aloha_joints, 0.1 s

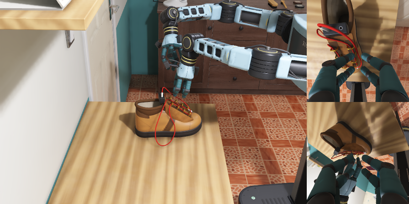R joints 94 42 -89 67 -54 79 -19, 579 -158 226, -1 61 -79, -74 -54 -40, 17, tips 18 -16 131, 19 17 131, -19 16 131, -19 -16 131. L joints 97 -1 -99 59 -89 79 -35, 570 -50 159, 20 -2 -98, -10 -100 0, 13, tips 18 15 131, 19 -15 131, -19 -15 131, -19 15 131. Torso joints 673. Base. Camera 798 1208 875, -8 -85 -51, -100 10 0
[1.697, -0.022, -1.725, 1.025, -1.551, 1.379, -0.615, 0.12, 0.018, 0.015, 0.131, 0.019, -0.015, 0.131, -0.019, -0.015, 0.131, -0.019, 0.015, 0.131, 1.645, 0.725, -1.557, 1.173, -0.948, 1.381, -0.325, 0.15, 0.018, -0.016, 0.131, 0.019, 0.017, 0.131, -0.019, 0.016, 0.131, -0.019, -0.016, 0.131, 0.673, 0.000, 0.000, 0.000]

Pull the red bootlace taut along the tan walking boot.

[1.675, -0.024, -1.738, 1.026, -1.564, 1.357, -0.609, 0.13, 0.018, 0.016, 0.131, 0.019, -0.015, 0.131, -0.019, -0.015, 0.131, -0.019, 0.015, 0.131, 1.645, 0.725, -1.557, 1.173, -0.948, 1.381, -0.325, 0.15, 0.018, -0.016, 0.131, 0.019, 0.017, 0.130, -0.019, 0.016, 0.130, -0.019, -0.016, 0.130, 0.673, 0.000, 0.000, 0.000]
